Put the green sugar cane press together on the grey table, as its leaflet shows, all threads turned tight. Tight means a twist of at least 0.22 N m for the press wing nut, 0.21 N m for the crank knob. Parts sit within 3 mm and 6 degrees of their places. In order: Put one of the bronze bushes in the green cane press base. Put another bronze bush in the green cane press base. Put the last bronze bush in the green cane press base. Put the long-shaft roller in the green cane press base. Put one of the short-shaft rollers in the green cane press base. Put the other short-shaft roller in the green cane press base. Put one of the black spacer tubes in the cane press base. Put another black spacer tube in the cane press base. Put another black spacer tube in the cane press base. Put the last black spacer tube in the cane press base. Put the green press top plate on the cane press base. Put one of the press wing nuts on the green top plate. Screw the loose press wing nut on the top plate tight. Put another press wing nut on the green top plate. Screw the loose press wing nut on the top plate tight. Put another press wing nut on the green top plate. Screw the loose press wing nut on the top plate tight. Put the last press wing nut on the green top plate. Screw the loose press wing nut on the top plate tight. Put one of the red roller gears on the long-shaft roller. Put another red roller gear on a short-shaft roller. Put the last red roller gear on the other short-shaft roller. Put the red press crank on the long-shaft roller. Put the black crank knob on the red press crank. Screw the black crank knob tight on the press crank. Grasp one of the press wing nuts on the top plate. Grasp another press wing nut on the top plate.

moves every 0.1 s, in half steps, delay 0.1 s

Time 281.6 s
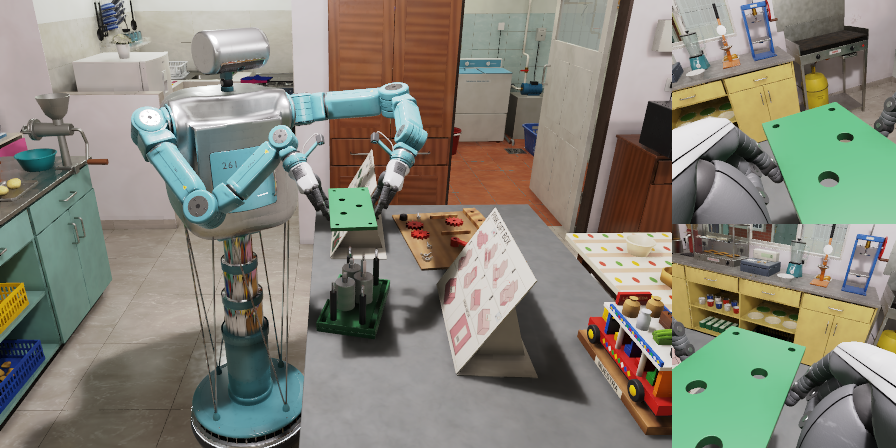C524 R494634573554584498499499400045t511506624i513589625m506544573e411638583 L523634574449586495494502600044t511493624i513412625m506456573e546583672

R508512508499502498500e501496498 L492514502499508502500
R511530518498508499500e503494497 L495532504499514502500
R516550527498516501500e509494502 L500554506499520502500
R519566532496520501500e517492508 L502568508496524501500
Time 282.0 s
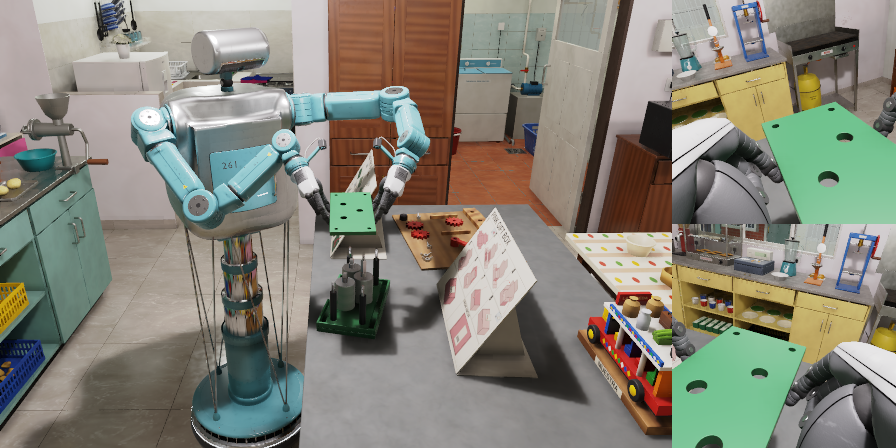C524 R494639576554584495494498400045t511506624i513589625m506544573e411638582 L524639574448586498500502600044t511493624i512412625m506456573e546586671

R523578537496524501500e523490514 L503582510497528503500
R525582537496524501500e530484519 L503586510497528503500
R521576530498518499500e527484515 L498582507497522503500
R515566519498512499500e519488509 L493570506497516503500e488554480
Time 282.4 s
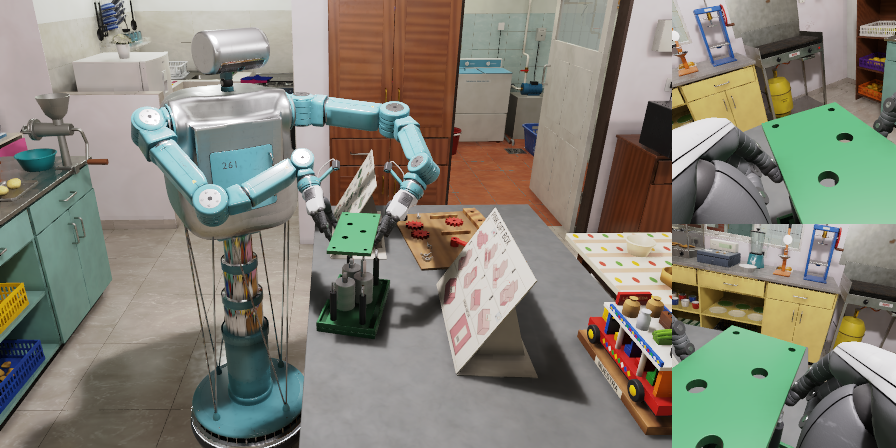C524 R498657583551585483476495403046t511506624i513589625m506544573e415636585 L527656576448585505517505598044t511493624i512412625m506456573e545597665

R510546508e511490503 L490548503e490540488
R509526502e506492500 L488530503500506500500
R506510500e504494499 L488514501
hold
